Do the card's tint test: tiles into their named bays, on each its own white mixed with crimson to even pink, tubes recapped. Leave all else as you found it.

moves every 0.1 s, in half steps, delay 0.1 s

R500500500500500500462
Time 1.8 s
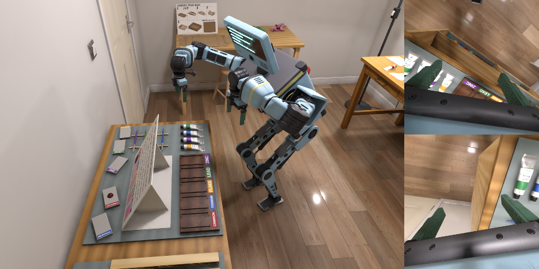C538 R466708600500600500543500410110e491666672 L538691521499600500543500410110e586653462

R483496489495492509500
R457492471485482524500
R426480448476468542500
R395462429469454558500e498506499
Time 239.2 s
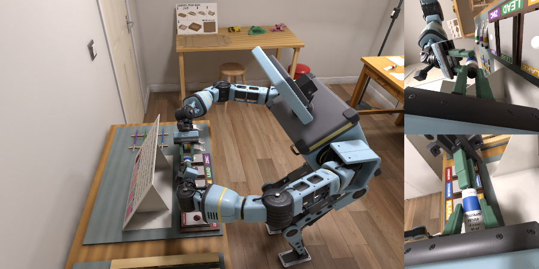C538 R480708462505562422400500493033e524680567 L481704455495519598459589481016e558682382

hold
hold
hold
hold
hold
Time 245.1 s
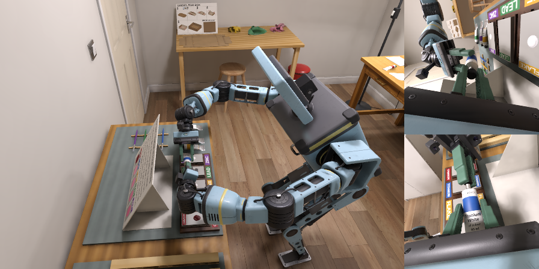C538 R480708462505562422400500494033e524680567 L481703452494519598459589480017e559682381

L502498486
hold
L500500500
hold
L502500498498500504500
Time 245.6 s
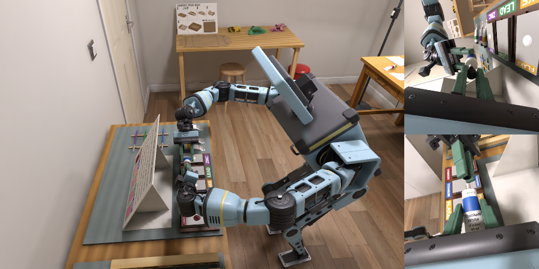C538 R480708463505562422400500494033e524680567 L481703450494519598459589480017e559682380

L507506493492506515500
R500500500500500502500 L512510483483512528500
R501502494501496512500 L517516474473518545500
R504502486503490527500 L524520467465524558500e514466481
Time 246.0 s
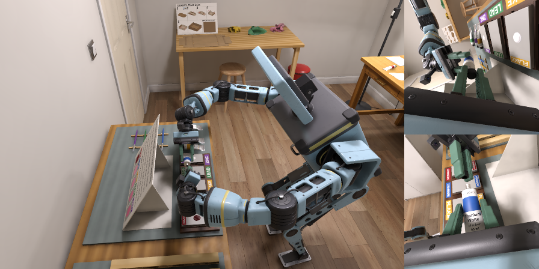C538 R480708462504562422400498493033e524680568 L483704447496528596444579475017e560681379

R507502477503484541500 L527524461460528564500
R507504471504480553500 L525522461460530564500
R508506469507478559500 L527524459461538560500
R508504469509478559500e499474488 L527524459461544556500
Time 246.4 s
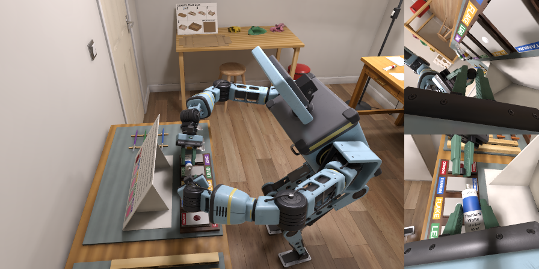C538 R481709457493564424408467480033e524679567 L489709439497553585410536474017e564674374

R506504468512476558500e500472484 L527522459462548554500
R506504468514476556500e499474478 L527522459462548552500
R508506469516478554500e499472474 L525520461462552548500
R509506471516478554500e501472476 L525520459463556542500
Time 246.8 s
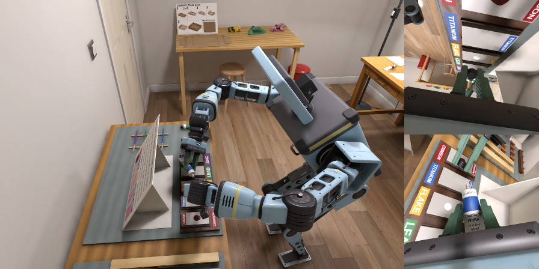C538 R483711450478565428435435461033e523674563 L494715430498574567400493505017e569669370

R507502471518478554500e501468470 L525518459463560538500
R507506471522478553500 L527520457464562534500
R508506469524478553500 L527520457464564530500
R508502469526478553500 L525516457463566528500e513478495
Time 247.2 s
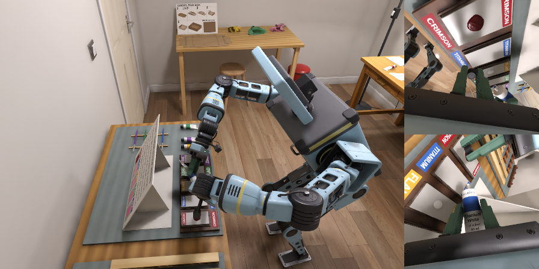C538 R484712444463564433474423441033e523667556 L500719420500590544419474552017e571665368

R507504471528478552500 L525518457463568520500e508478501
R509504471531478550500 L525516457464572514500
R507504471533478548500 L525518459465572510500
R507506471533480546500 L523518460467566510500
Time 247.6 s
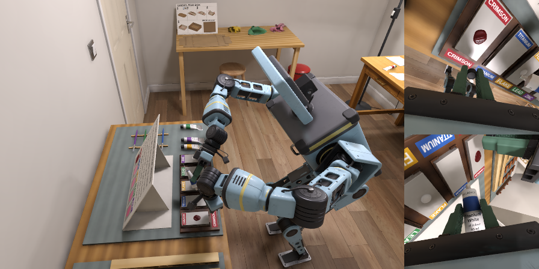C538 R486713437450562439513436424033e524662546 L505723411502599517461485591017e573661368

R507510477528484539500 L518526470475550507500
R506516485519490526500 L512534481485530504500
R501518492511494513500 L505536491494514501500
R500516498 L500528498498504500500
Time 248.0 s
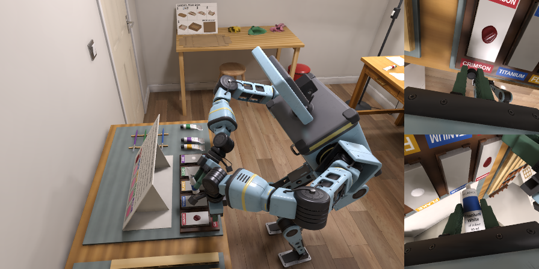C538 R487715432441559445536457417033e526659537 L509729405500600500493500600017e575661367

L500516500
R500502500
R500500500
hold
hold
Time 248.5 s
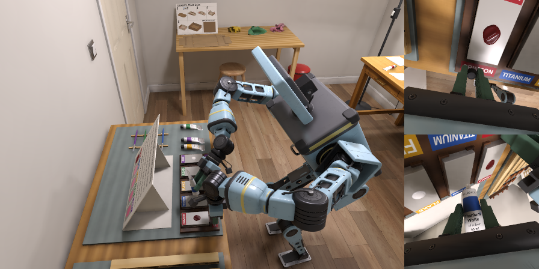C538 R487717432441559445536458417033e526660536 L509732405500600500493500600017e574662366

L500508500
L500514500
L500516500
L500514500
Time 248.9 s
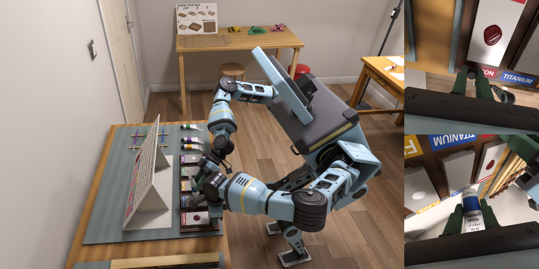C538 R487717432441559445536458417033e526660536 L509734405500600500493500600017e574663366

hold
L500502500500500500509
hold
hold
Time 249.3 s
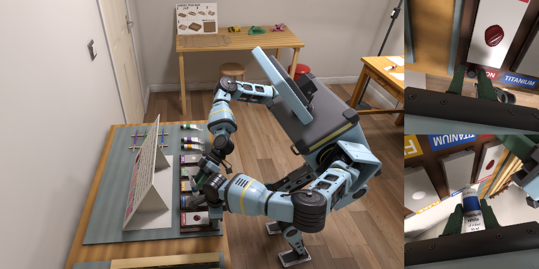C538 R487717432441559445536458417033e526660536 L509735405500600500493500600026e574664366

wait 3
L500482502e504484502
L500464502502496500520
L495456506508482503500
L489458511514464504500
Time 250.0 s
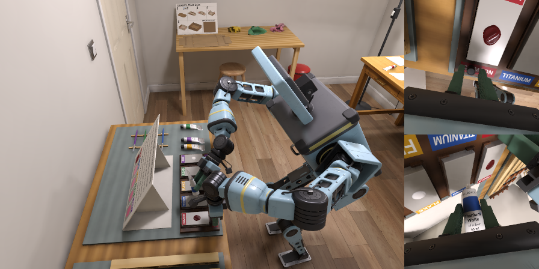C538 R487717432441559445536458417033e526660536 L509731405500600500492500600034e574661367

L484470516520446502500
R500502502 L479480522526434503500
R500504502 L479488524530428501500
R498504502 L479488524532428498500e514504487
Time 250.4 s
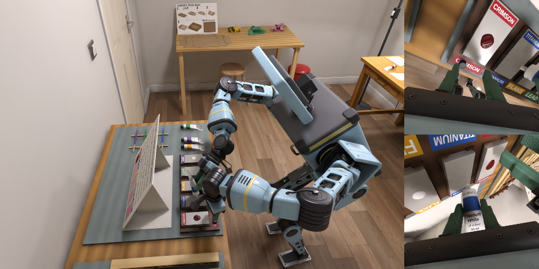C538 R487717433441559445536458417033e526660536 L505724409494598517451482585046e577661364

R498504502 L479486524535428494500e511504489
R498504504 L479484524535428492500e511504489
L479486522538432488500e509508489
R500502502 L479486522538434484500
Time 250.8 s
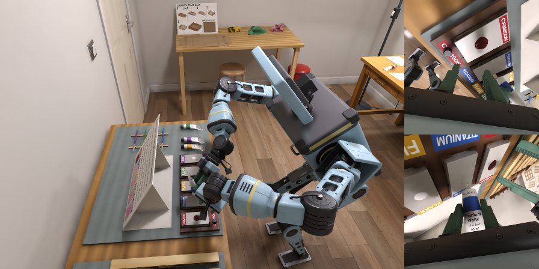C538 R487718433441559445536458417033e526661536 L501721414485593534417470547046e579662363

R498504502 L479486522540436480500
R498506502 L481484524543436477500
L481484522543438475500
R500500502 L479486522541446475500
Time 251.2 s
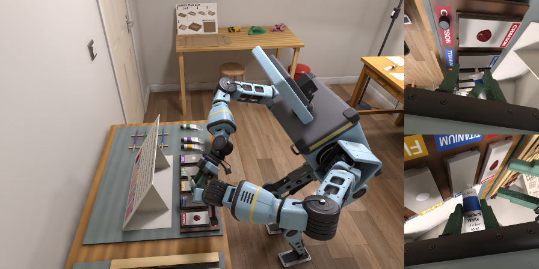C538 R486719434441559445536458417033e525661536 L496718419477582552403477493046e580664360

R500500502 L481498524535458478500
L483510526524472485500
L487516525511486493500
L490516519
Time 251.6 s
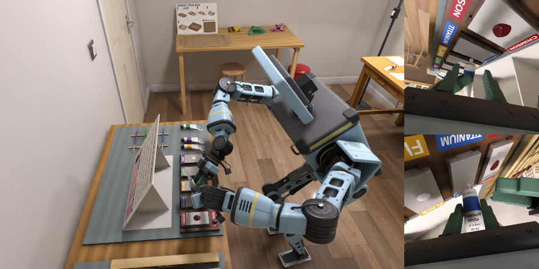C538 R486719434441559445536458417033e525662537 L492718424471572563409499459046e580668360

hold
L500504502
hold
hold
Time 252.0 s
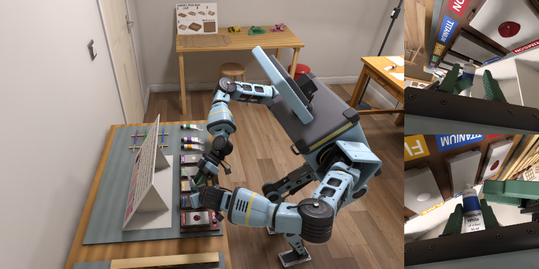C538 R486719434441559445536458417033e525662537 L491720426470571564410500457046e578668361

R500502500 L500506504
R498504500 L497514506
R498506500 L497522512
R498506500 L494524515502502502500
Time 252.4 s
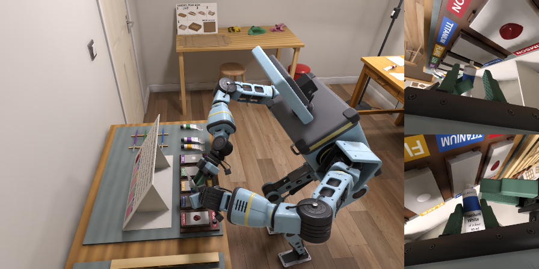C538 R486720434441559445536458417033e525662537 L491722427470571563410500457046e577669362

L494524517
R500502500 L492520515500500500500
L494516513
R500500500 L497512512
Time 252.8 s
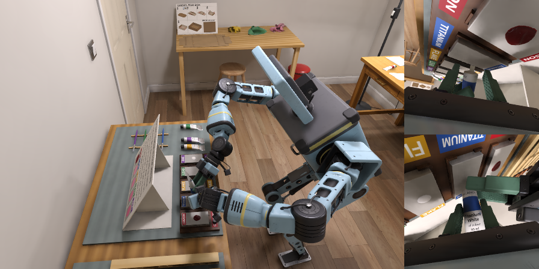C538 R486721434441559445536458417033e525663536 L489727431470571564409500458046e575672363

L497506506
hold
hold
L500498500500500500497
L500500500500500500496
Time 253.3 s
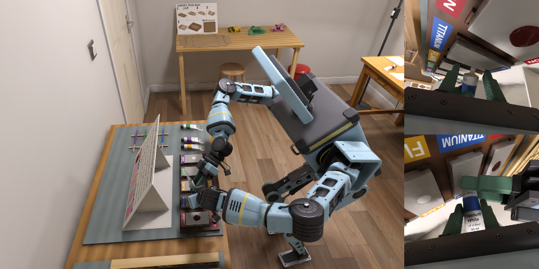C538 R486721434441559445536458417033e525663536 L489728432470571564409500458046e574672364

L500500500500500500497
hold
L500500500500500500497
hold
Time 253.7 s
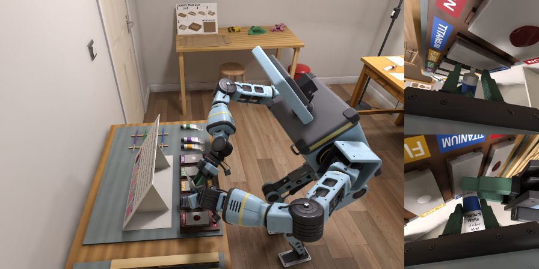C538 R486721434441559445536458417033e525663536 L489728432470571564409500458040e574672364

L500500500500500500497
hold
L500500500500500500497
hold
